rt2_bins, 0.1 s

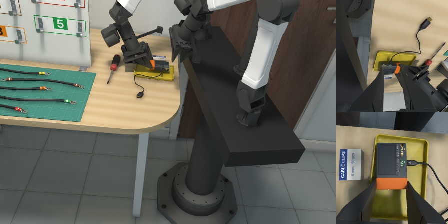R 307 -158 38, -44 11 -89, 21 98 2, 55. L 240 8 150, 21 -40 -89, 97 18 15, 32. Camera 512 974 701, -21 -75 -63, -98 17 12

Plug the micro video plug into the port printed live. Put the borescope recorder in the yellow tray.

0 127 129 125 128 129 128 100 128 128 128 128 128 128 148
